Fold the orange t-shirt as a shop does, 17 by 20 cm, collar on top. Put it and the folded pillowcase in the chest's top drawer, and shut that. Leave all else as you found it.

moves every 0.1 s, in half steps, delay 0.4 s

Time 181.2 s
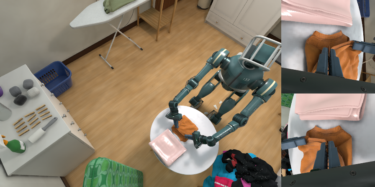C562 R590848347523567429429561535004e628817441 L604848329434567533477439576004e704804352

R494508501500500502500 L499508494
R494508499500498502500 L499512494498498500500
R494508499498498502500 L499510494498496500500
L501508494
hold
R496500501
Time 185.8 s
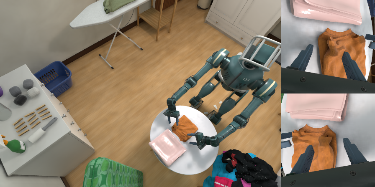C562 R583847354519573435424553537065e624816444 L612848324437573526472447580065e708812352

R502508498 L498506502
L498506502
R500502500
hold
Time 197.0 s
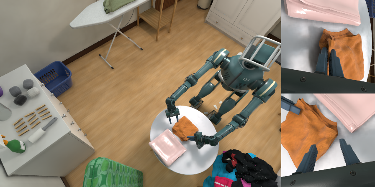C562 R583840356527580447404520481050e620802440 L609849326436572526472446579006e707812354

R502498500499468520500
R502496498499466520500
R500498500499468520500
R500496500499468520500
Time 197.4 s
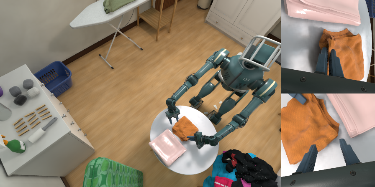C562 R583839356527584452410504456050e620797437 L609849326436572526472446579006e707812354

R500498502499468520500
R502498500499468520500
R504504497499468520500
R503504495499466520500
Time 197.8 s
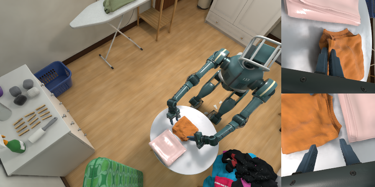C562 R584839356525587458424490436050e620793435 L609849326436572526472446579006e707812354

R504504497497466521500
R502504498497468521500
R502508500499468520500
R504504497499468520500
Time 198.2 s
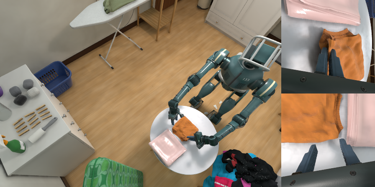C562 R584839356521590463444480420050e621792434 L609849326436572526472446579006e707812354

R504504497499468520503
R502504498499468518500
R501504496499468518500
R503504495499468520500
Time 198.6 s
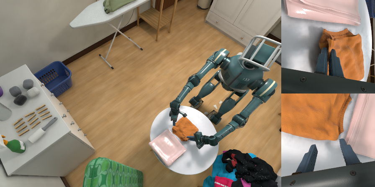C562 R584840355515593466469472409050e622794434 L609849326436572526472446579006e707812354

R504504497499468520500
R502504498499468520500
R501504496497468521500e492512511
R503504495497468521500
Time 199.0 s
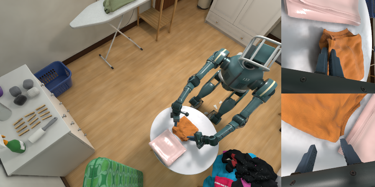C562 R585841355510594468495468405053e622796434 L609849326436572526472446579006e707812354

R501504496499468520500
R503502495499468520500
R503504495499468520503
R504504497499468520500
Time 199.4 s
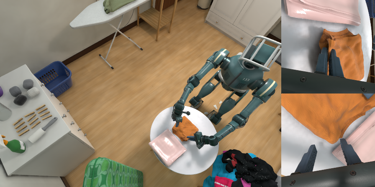C562 R586842354502595468523469408053e622799436 L609849326436572526472446579006e707812354

R501502496499468518500
R501502496498474514500
R502502498498482512500
R502502498499490506500
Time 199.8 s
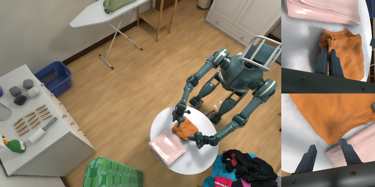C562 R586842353496594467545472415053e621802438 L609849326436572526472446579006e707812354

hold
hold
hold
R500504500
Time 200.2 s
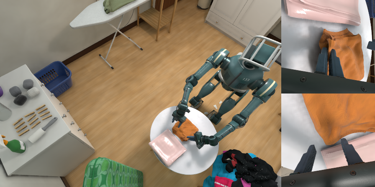C562 R587843352492593465565479427056e621805440 L609849326436572526472446579006e707812354

R498510500
R498518500
R498522498
R500524498
R498524498
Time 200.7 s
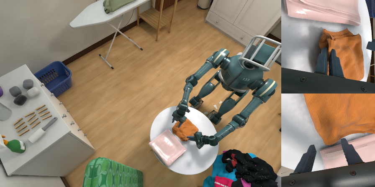C562 R587843352491593465567479429056e621805440 L609849326436572526472446579006e707812354

R498524498
R498524498
R498524498
R498522498
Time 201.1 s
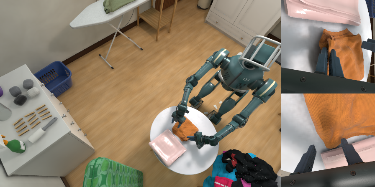C562 R586847352491593465567479429056e622806440 L609849326436572526472446579006e707812354

R500518498
R500512498
hold
hold
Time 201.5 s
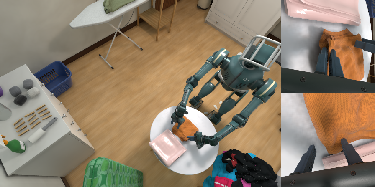C562 R586853352491593465567479429056e623807439 L609849326436572526472446579006e707812354

R500500500
hold
hold
hold
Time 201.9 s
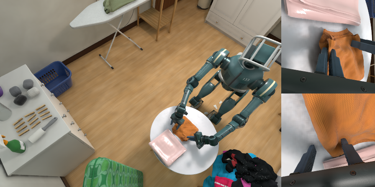C562 R586855351491593465567479429056e624807438 L609849326436572526472446579006e707812354

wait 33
R503502495500500500488
R507502493500500500477
R511502490498500498500
R509502490495500497477
R507502491493500493500
R507502493490500491490
R507502493488500490490
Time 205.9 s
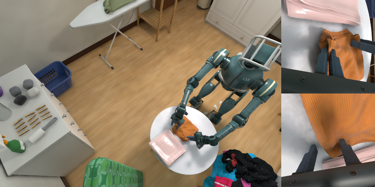C562 R586856351491593465567479429045e624807438 L609849326436572526472446579006e707812354

R507502493488500488491
R505504495492500491493
R504504497497500496495
hold
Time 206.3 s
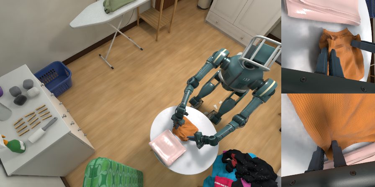C562 R588855349495591460566473430018e624808438 L609849326436572526472446579006e707812354

hold
hold
R502498500498494500500 L502494500499506504500
R504488501494486501500 L502488500497512507500
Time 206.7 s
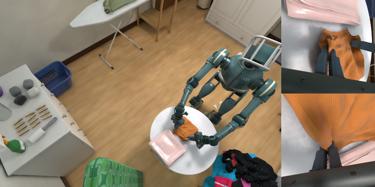C562 R589855347500589454565465432007e624809439 L609849326436572526472446579006e707812354

R505478503490478502500 L504480501494516511500
R505468503488474502500 L505474503492520513500
R505466503486472502500 L507472503490524516500
R505464503485470505500 L507470503490524516500
R508466509485470505500 L509472507491522518500
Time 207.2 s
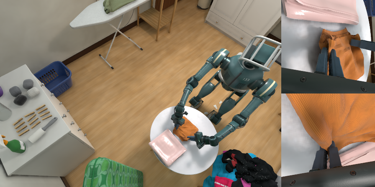C562 R589855347501588453567464434007e624810440 L610848326435571527475446581006e707812353

R512466510483472505500 L511474508491522518500
R512468510483472505500 L512474510491522518500
R512470510483472505500 L514474510491522518500
R512470512483474505500 L516476510491522518500
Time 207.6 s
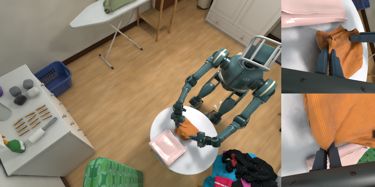C562 R591847348510583445580460454007e621811444 L611842327433566534495451587006e709812352

R516472514481474505500 L516478512491520518500
R517472516481474505500 L519480515491520518500
R517474517481476505500 L519480515491520518500
R514478514483480505500 L516482512492516515500
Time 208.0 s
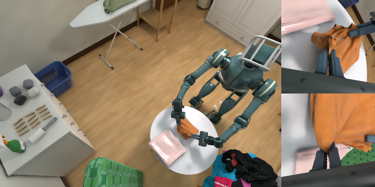C562 R593840350519576438588459477007e619813448 L613836329430560540515458590006e712814351

R510486511488486504500 L511488508494512511500
R505492505494492503500 L507494505497506507500
hold
hold
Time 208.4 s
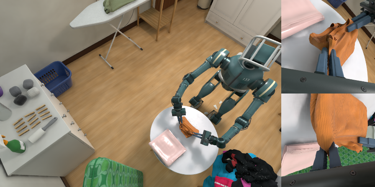C562 R596835353527569433592460496007e619816453 L617832331429554545531466589006e715817351

R500500500
hold
hold
hold
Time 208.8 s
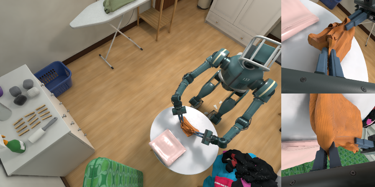C562 R598832355531565430593463507007e618817455 L619830333428551548539472588006e717819351

R505494505496494503500 L507496505497504505500
R512488512491488508500 L514490510491510510500
R520482521486482512500 L523486515488514514500
R525478526482478515500 L528482520485518519500
R527478530480476515500 L532484525483518521500e536526498
R528478532481476517500e496516537 L534484525483518521500e536524500
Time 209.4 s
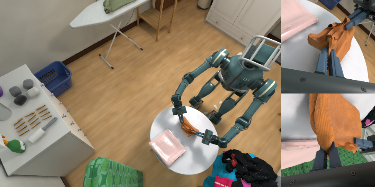C562 R599831355532564430593464510007e618818455 L620830333428550548541474588006e717819351

R529480532481476517500 L535486527483518521500
R532484533479476518500 L535488529482518523500
R532486535479476518500 L535492529482518523500
R530488536479478518500 L537492528481518521500
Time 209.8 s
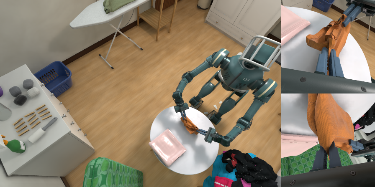C562 R603828360536559427593475525007e619822461 L624826337428546551552488585006e722824351

R530492536479478518500 L537492530481518521500
R532496535479478520500 L539494530482516523500
R532498535477480520500 L537498530482516523500
R534500537477480520500 L537500530481516521500
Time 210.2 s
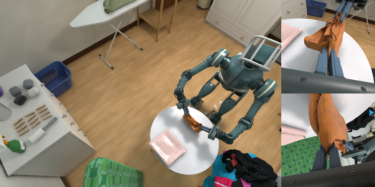C562 R611823367541551425589494545007e619826469 L633824344427541555563510577005e729830353

R534504537479482522500 L538502532479514522500
R534504535480482524500 L540504532479514522500
R532508535480482524500 L538508532477514522500
R532512535480482526500 L535512531477514522500
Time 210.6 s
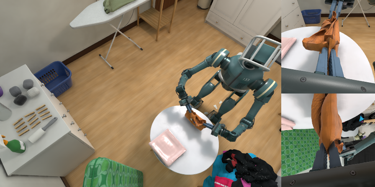C562 R617823374545545423582512556007e622831477 L639823350427537558568528568005e736835356

R532516535482484525500 L535514531477512522500
R532518533482486527500 L537516530477512520500
R531520531482484527500 L535520529475512520500
R529524532482484527500 L533524527475512522500
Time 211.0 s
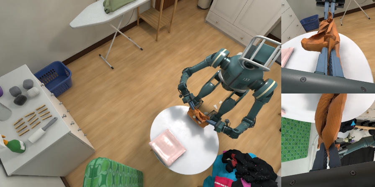C562 R625824382549540423569536562007e626835485 L648824358427534560567551553005e744840360

R527526530482486527500 L530526525477512522500
R525528528480486528500 L530526525477512520500
R523530527480484528500 L528530524475512520500
R522534525482484527500 L526534520475512520500
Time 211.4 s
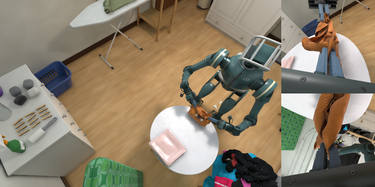C562 R633828389550539423553557563006e630838494 L655828365427532560562569538005e752844365

R520536523482486527500 L523536518475512520500
R518536521482486527500 L521536517475510520500
R515538518480486528500 L519538515475510522500
R513540516480486528500 L516540514477512522500e521508529
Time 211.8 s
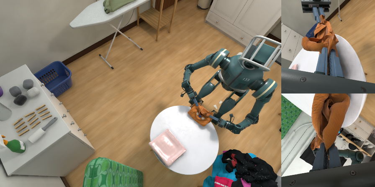C562 R638834394550538422535574558006e636841502 L661834371427531561552583520005e760847370

R510542515482486525500 L514540512477512520500e517506528
R508542513482486525500 L514542510475510520500e516504522
R506542509480486528500 L511544504475510520500e515504518
R503542506480488528500 L507542503477510520500
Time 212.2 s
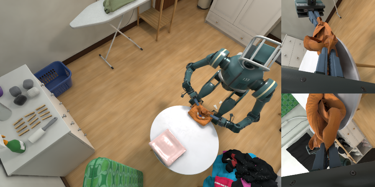C562 R642841398551536422514586549006e641842508 L665842374427530561539592501005e767848376

R501536504485490523500 L505534503481508517500
R501528504490492516500 L504526501486506512500
R498516502493496509500 L502516500491504506500
hold
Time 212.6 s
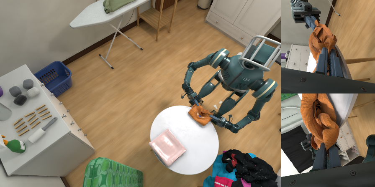C562 R644850400552535422492593536006e646843511 L667850376427529562524596483005e770849381

hold
L500502498500500500500
hold
hold
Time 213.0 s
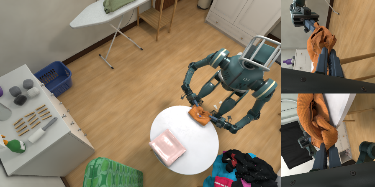C562 R645854401552534422482594529006e648844512 L668854377428529562516595474005e771850382

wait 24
R501502496 L496502503
R507502493502500500540 L495502507500498498540
L497500507500498500540
R502500500 L499502504500500500540
L500502500500500500531
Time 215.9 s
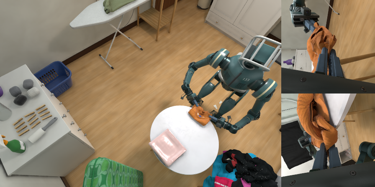C562 R645854401552534422482594529006e648844512 L668854377428529563515595474005e771850382

hold
hold
hold
hold
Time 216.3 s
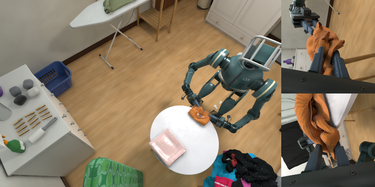C562 R646854400552535422482594530031e648844511 L667855378427529562516595474025e771850383

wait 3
R495498507 L505498495
R490498514 L512496488
R483496521 L521496480
R478494528500500500503 L527494477500500500503
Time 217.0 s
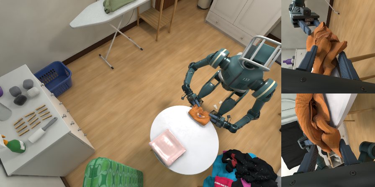C562 R646854400552535422482594530046e648844511 L667855378427529562516595474047e771850383

R475494530 L530494475
R477494530 L530494475
R480494526e502494514 L523496478
R485496519 L516498485
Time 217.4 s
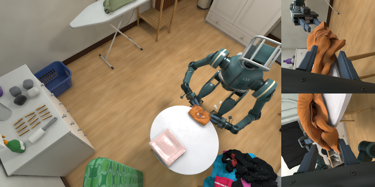C562 R644854403552535422482594530046e648843513 L670854376427529562516595474047e772849382

L509498492
R498500502
hold
hold
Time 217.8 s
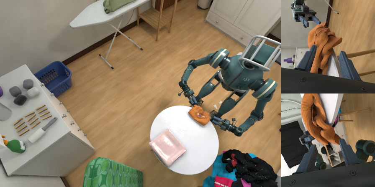C562 R638852409552535422482594530049e647841517 L676853370427529562516595474050e776848380

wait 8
R500502502503502495500 L500502500498500502500
R498502502508504487500 L502504500496500503500
R497504505515506477500 L502504500495500505500
R497504507518508473500 L502504502493502509500
